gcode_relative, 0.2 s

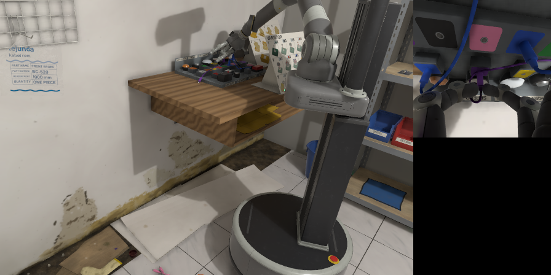R 542 -631 932, 60 -19 -78, 36 93 5, 6, tips 0 -18 158, 30 125 157, 0 11 160, -30 125 157. Base. Camera 217 1287 1351, 18 -87 -45, -97 -23 7

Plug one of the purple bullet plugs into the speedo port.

G91 G1 X-0.5 Y-0.2 Z-0.7 A0.0 B0.0 C0.0 S2.6
M100 (middle) 0.0 -2.6 0.1
